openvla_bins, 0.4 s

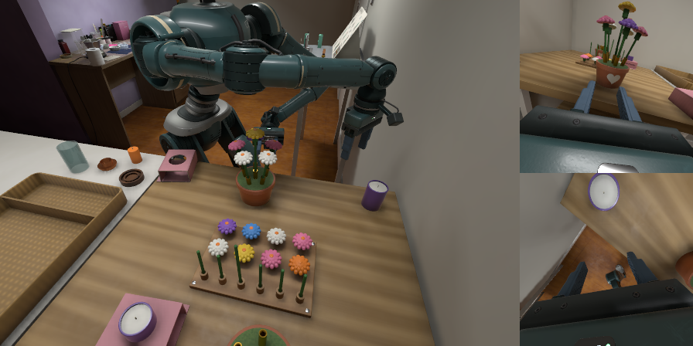R 264 -66 697, -1 77 64, -77 40 -49, 72. L 22 -73 819, -9 62 -78, -100 -6 8, 40. Base. Camera 517, 1 -77 -64

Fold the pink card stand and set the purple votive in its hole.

128 128 128 128 128 128 168 128 128 128 128 128 128 93 166 143 126
